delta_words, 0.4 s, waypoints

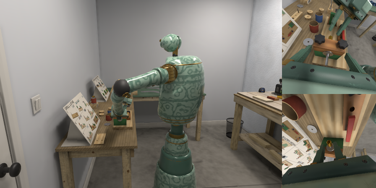R -164 511 1440, -28 82 -50, 94 34 5, 29. L -168 516 1335, -5 58 81, 100 1 6, 110. Base. Camera 619, 0 24 97, 100 1 0

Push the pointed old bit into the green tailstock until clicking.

R right 37 up 34 away 81 tipaway 12 ccw 8 tipleft 6 L right 17 up 58 near 18 ccw 14 B500500500
